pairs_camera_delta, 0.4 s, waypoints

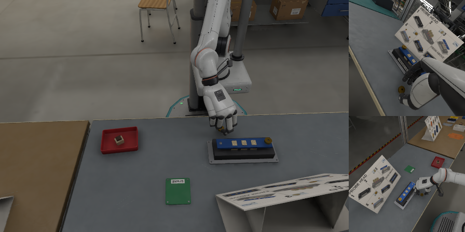R 201 33 1022, 5 65 76, 44 67 -60, 40, tips 21 36 177, 34 97 178, 9 97 178, -14 57 94, -30 55 84. Base. Camera 840, -4 -66 -75

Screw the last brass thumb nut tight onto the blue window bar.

position x=+2 y=+12 z=+16 rotation rx=+0.0 ry=-0.1 rz=+0.1 thumb thumb_x=+0 thumb_y=+0 thumb_z=+0 ring ring_x=+0 ring_y=+0 ring_z=+0 little little_x=+0 little_y=+0 little_z=+0 | base forward=+0 left=+0 turn_left=+0.0
